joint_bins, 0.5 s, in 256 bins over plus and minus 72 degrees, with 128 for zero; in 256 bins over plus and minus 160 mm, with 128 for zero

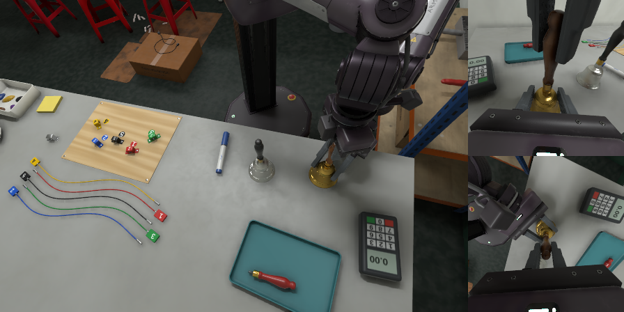R joints 115 -9 -137 43 -72 54 58, 631 -45 142, 0 0 -100, 99 -15 0, 21. L joints 93 29 -124 86 6 4 -87, 633 -49 44, 45 -78 -45, -87 -50 0, 46. Torso joints 617. Camera 837 -256 618, -49 0 -87, 27 95 -15

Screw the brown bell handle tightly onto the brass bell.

128 128 129 128 127 127 232 39 128 128 128 128 128 128 128 99 129
